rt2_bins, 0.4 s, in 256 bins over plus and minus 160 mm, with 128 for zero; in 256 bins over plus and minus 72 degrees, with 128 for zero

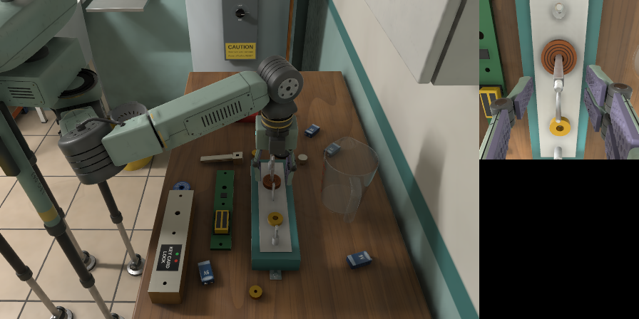R 737 -143 102, 0 -1 -100, 100 9 0, 56. Base. Camera 730 -742 702, -9 73 -68, 99 10 -2

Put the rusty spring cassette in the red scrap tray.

0 127 140 104 128 128 128 135 128 128 128
